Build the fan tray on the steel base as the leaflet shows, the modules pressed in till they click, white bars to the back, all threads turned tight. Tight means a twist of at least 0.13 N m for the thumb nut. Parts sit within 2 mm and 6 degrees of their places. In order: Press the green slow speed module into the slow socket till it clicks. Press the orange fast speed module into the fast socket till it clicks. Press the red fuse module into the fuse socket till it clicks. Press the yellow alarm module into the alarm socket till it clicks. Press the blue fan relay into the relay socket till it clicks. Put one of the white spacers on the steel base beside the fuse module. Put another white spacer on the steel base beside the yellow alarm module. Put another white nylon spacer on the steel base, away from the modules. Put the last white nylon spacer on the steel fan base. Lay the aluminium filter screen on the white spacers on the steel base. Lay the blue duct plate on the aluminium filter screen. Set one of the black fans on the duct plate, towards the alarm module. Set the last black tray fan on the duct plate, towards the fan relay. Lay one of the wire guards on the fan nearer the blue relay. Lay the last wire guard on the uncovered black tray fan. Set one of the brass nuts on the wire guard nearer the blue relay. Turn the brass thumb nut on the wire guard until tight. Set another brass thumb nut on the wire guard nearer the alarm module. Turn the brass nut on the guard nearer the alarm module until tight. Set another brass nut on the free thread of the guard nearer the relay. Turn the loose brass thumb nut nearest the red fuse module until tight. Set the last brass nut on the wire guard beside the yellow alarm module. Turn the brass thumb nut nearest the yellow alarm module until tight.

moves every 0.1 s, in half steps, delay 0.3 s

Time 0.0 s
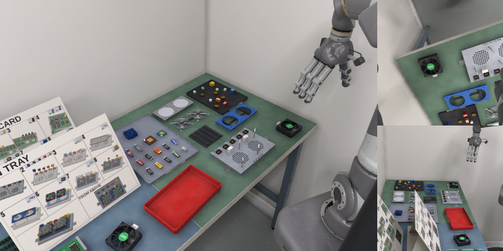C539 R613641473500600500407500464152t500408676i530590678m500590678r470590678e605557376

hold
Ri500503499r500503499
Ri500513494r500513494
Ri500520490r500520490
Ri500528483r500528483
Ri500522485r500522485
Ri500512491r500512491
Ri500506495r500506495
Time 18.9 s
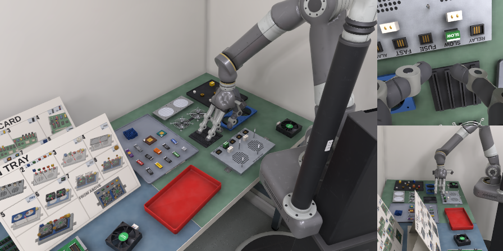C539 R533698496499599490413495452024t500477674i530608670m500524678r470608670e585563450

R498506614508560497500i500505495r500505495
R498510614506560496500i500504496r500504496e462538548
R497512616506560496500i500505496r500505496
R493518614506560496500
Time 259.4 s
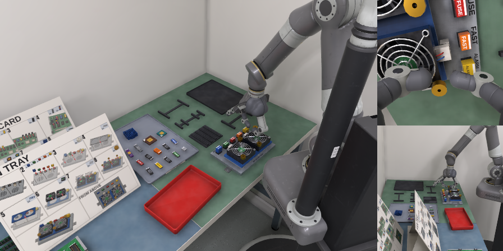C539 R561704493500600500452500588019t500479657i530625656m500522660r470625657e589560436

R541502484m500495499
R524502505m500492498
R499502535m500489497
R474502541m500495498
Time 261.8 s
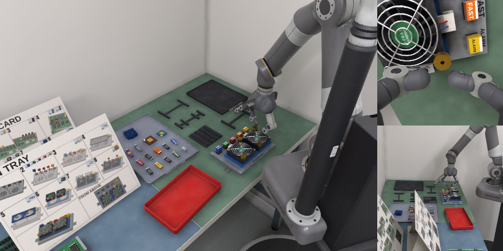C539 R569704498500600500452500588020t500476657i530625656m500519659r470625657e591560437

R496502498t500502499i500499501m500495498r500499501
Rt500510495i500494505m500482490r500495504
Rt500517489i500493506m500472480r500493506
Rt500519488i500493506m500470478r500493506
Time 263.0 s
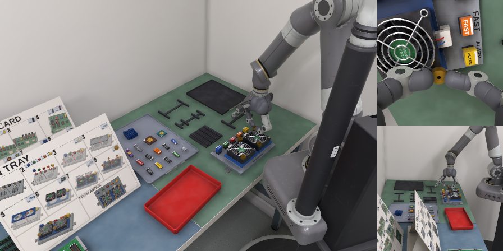C539 R565705496500600500452500588011t500481657i530608670m500515660r470608670e589561437

R500502500500576500500i500496502r500495502
R500500500500594500500i500495502
R500500500500600500500r500497501
R500502500500600500500r500496502
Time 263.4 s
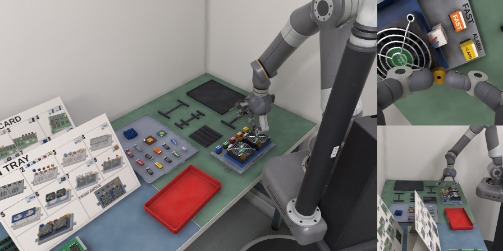C539 R565705496500600500479500598011t500481657i530599674m500515660r470600674e589561437

R500502500500600500500
R500500500500600500500
R500500500500600500500
R501502498500600500500
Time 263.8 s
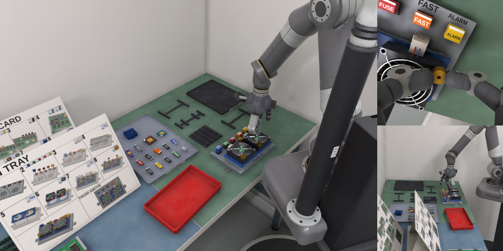C539 R565705496500600500553500585011t500481657i530595676m500515660r470596676e587561436

R501502498500602500500
R500502500498602499500
R500502500498602499500
R501502498500598500500
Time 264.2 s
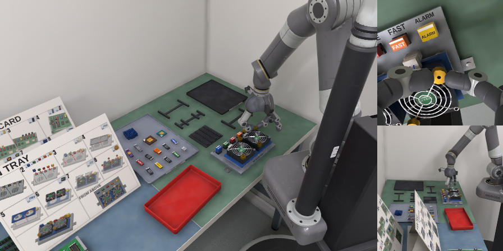C539 R565705496499600500597501525011t500481657i530595676m500515660r470594677e586561435

R501502498500580500500
R500502500498558499500
R500504500498542499500m500467476
R499504497500528500500
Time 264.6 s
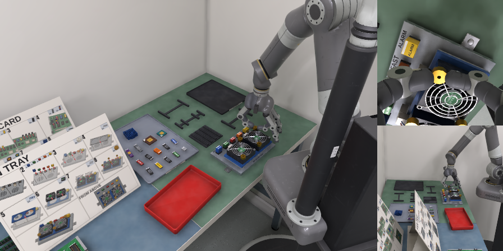C539 R565705496499600500588501453012t500480658i530595676m500516660r470594677e584561434

R499504497500518500500
R499504497499512497500
R499504497499506497500
R501504498500502500500
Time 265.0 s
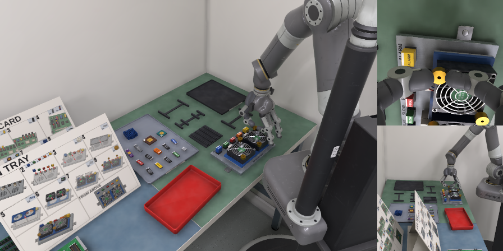C539 R565704496499600500572501430012t500481658i530595676m500516660r470594677e583561433

hold
hold
R498502499t500510494m500482489
Rt500500499m500499500
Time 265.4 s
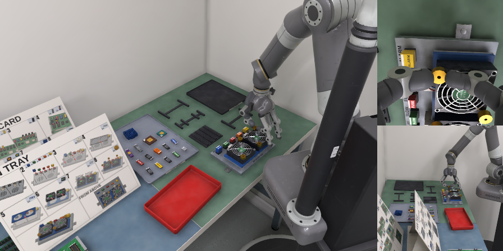C539 R565704496500600500569500427012t500481658i530595676m500516660r470594677e582561433

Rt500498500m500501500
Rt500497500m500503500
Rt500496500m500503500
R500502500500492500500t500495501i500509496m500505500r500509496
R500500500500456500500t500497501i500517491r500517491
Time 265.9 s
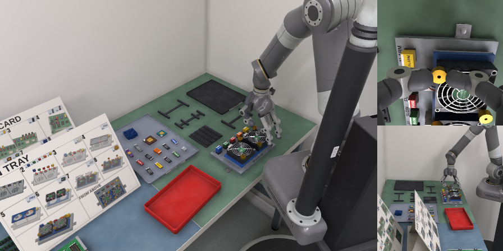C539 R565704496500600500569500427014t500480657i530595676m500517661r470594677e582561433

R502500501500418500500t500499501i500517490r500517490
R502500501500402500500i500516489r500515490
R502500501500400500500t500501500i500514489m500500499r500513490
R500500500500400500500i500511492r500512491
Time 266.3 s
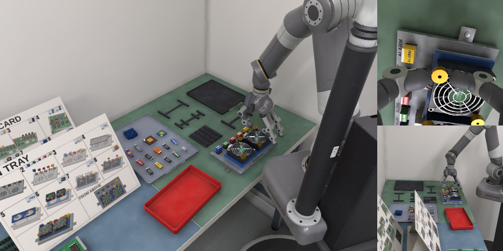C539 R565705496500600500579500438022t500476658i530603673m500521661r470602673e583561433

R499500502500400500500i500507495
R499500502500400500500i500503497
R500500500500400500500r500502498
R500498500500400500500i500501499
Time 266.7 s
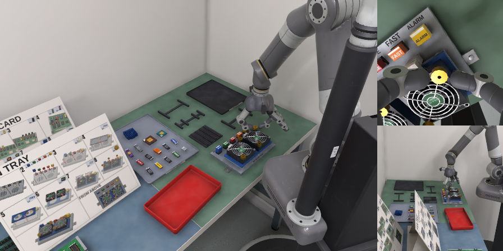C539 R565705496500600500598500521023t500476658i530623658m500522660r470622660e585561435

R499498502500400500500i500503497
R499500502500400500500i500503497
R500500500500400500500i500504496
R500500500500400500500i500503497
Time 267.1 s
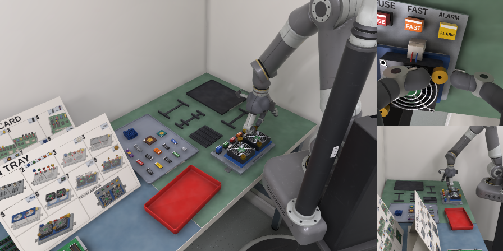C539 R565705496500600500555500584022t500476658i530621660m500522660r470624657e588561436

R500500500500400500500i500503497
R500500500500416500500t500505500i500505496m500495500
R500502500500458500500
R500502500500490500500
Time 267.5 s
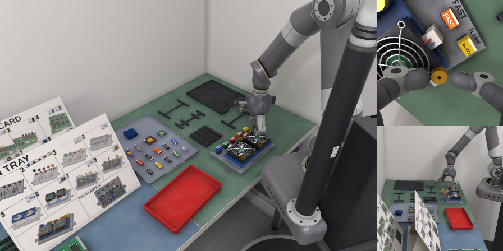C539 R564705496500600500479500598022t500476658i530620661m500522660r470625657e589560437

Rt500499500m500495500
Rt500501499i500502498m500497499r500499501
Rt500509494i500499501m500485491r500495505
Rt500517490i500495504m500475483r500493506
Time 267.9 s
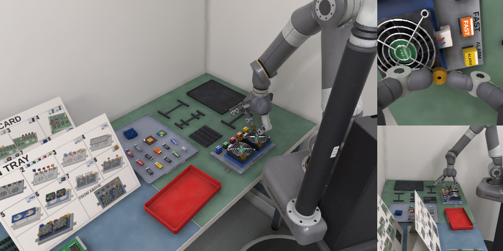C539 R564705496500600500452500588015t500479658i530623659m500518660r470625657e590560437

Rt500520488i500492506m500471480r500493506
Ri500491507r500492506
Rt500521488i500492506m500470479r500492506
Ri500492505m500469479r500492506
Ri500492505r500492505
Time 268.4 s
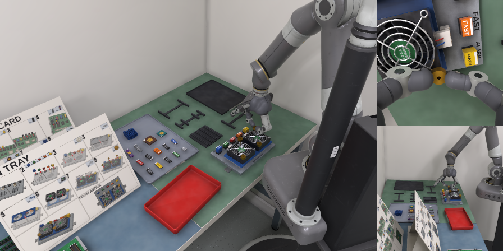C539 R564705496500600500452500588012t500480657i530618663m500516659r470619662e590560437

Ri500493504m500469478r500492505
R500502500498512499500i500492504r500494504
R500502500498540499500r500493504
R500502500500564500500i500494503r500496502
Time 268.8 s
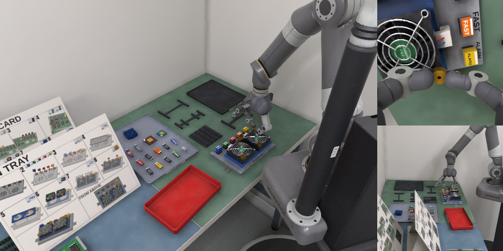C539 R564705496500600500452500588012t500481658i530607670m500516660r470609669e590560437

R502504501500574500500i500494503r500498501e486502496
R504504502500572500500t500520487r500498501
R502504501500562500500
R502504501500550500500
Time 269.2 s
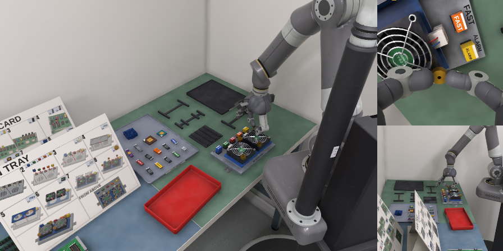C539 R564704496500600500477500597012t500481658i530600674m500516660r470601674e590560437

R500504500500538500500
R500506500500526500500
R500506500500518500500
R500506500500512500500
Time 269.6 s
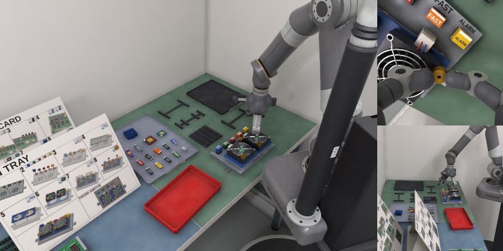C539 R565704496500600500522500597011t500481657i530595676m500515660r470600675e588561436

hold
hold
R500504500t500512493m500480488
Rt500502499m500496498
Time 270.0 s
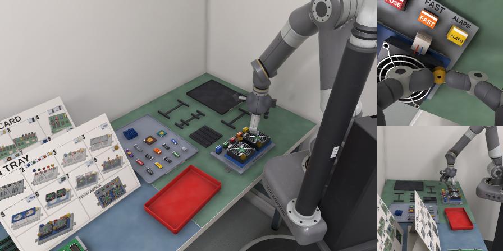C539 R565704496499600500535500594011t500481657i530595676m500516660r470599675e588561436

Rt500499500m500501500
Rt500497500m500502500
Rt500496500m500504500
R500498500t500499500m500501500
R500480500t500492500i500508496m500508500r500507496
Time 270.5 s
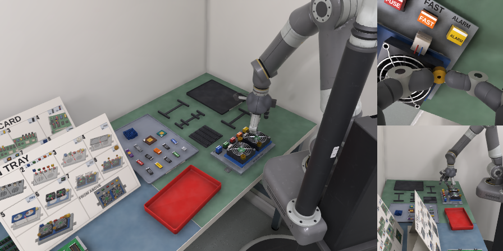C539 R565704496499600500535500594012t500481657i530595676m500516660r470599675e588561436

R497458501t500485501i500517491m500515500r500515491
R484438506t500485502i500517490m500516502r500515490
R473422511i500516489r500513491
R467414513i500513490m500505501r500510492
